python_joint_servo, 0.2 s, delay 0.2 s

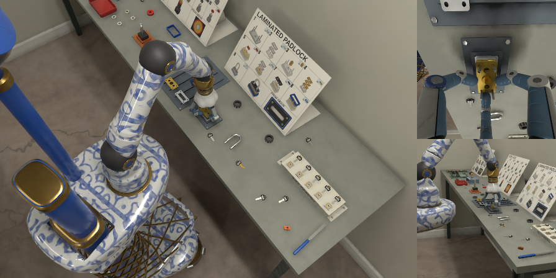R joints 8 31 8 117 -15 33 58, 464 -28 26, 0 -8 -100, 69 -72 5, 33, tips 0 -25 132, 22 13 132, -21 11 132. Torso joints 541. Base. Camera -172 -545 1285, 38 31 -87, 62 -78 0
arm.servo_j([0.133, 0.540, 0.132, 2.049, -0.270, 0.576, 1.020])
arm.gripper.move(0.033)
arm.move_thumb(0.000, -0.025, 0.132)
arm.move_index(0.022, 0.013, 0.132)
arm.move_middle(-0.021, 0.011, 0.132)
torso.move(0.541)
base.move(0.000, 0.000, 0.000)

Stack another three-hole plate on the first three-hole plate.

arm.servo_j([0.124, 0.544, 0.128, 2.046, -0.274, 0.582, 1.028])
arm.gripper.move(0.039)
arm.move_thumb(0.000, -0.029, 0.132)
arm.move_index(0.025, 0.014, 0.132)
arm.move_middle(-0.023, 0.012, 0.132)
